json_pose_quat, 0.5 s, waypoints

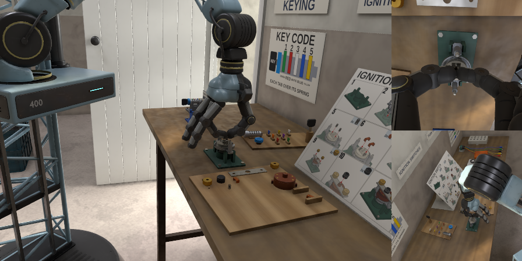R 575 218 71, 0 -1 -100, -70 -72 1, 0, tips 0 -13 158, 30 107 170, 0 9 160, -30 105 171. Camera 887 -555 376, -44 83 -33, 88 48 3
{"arm": {"position": [0.575, 0.218, 0.071], "rotation": [0.003, 0.927, -0.376, 0.000], "gripper": 0.000, "thumb": [0.000, -0.013, 0.158], "index": [0.030, 0.107, 0.170], "middle": [0.000, 0.009, 0.160], "ring": [-0.030, 0.105, 0.171]}}

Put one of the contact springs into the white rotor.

{"arm": {"position": [0.575, 0.218, 0.065], "rotation": [0.002, 0.927, -0.375, -0.001], "thumb": [0.000, -0.011, 0.157], "index": [0.030, 0.106, 0.170], "middle": [0.000, 0.006, 0.158]}}
